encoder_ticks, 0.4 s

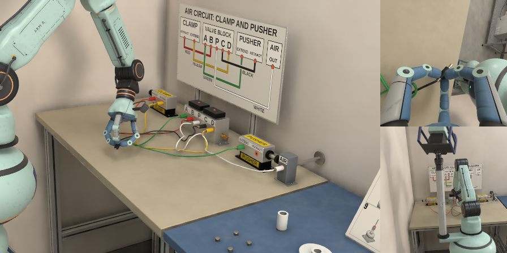R joints -6 31 115 151 -58 41, 324 -62 53, -39 -44 -81, -92 27 29, 10, tips 0 -14 132, 10 5 130, -11 9 133. Torso joints 278. Base. Camera -341 -1431 671, 53 78 -34, 83 -55 4
1977,2403,3361,3766,1392,2513,10,0,-14,132,10,5,130,-11,9,133,278,0,0,2048

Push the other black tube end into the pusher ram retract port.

1990,2354,3450,3587,1438,2468,0,0,-10,130,9,5,130,-6,3,128,278,0,0,2048
